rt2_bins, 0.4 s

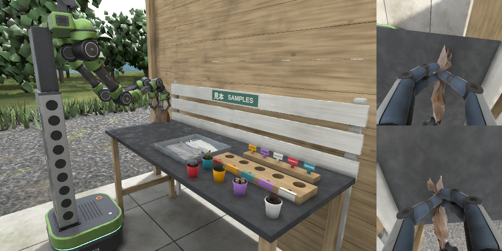R 694 -58 946, 0 1 -100, -100 -1 0, 0, tips 0 -4 140, 12 8 144, -12 8 144. L 689 115 945, -1 0 -100, 100 2 -1, 0, tips 0 6 141, 12 -8 144, -12 -7 144. Base. Camera -306 -1740 1320, 57 78 -25, 81 -59 -1

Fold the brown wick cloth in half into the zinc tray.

0 113 128 139 128 128 128 255 128 128 128 128 128 128 128 128 128 113 128 140 128 128 128 254 128 128 128 128 128 128 128 128 128 128 128 128
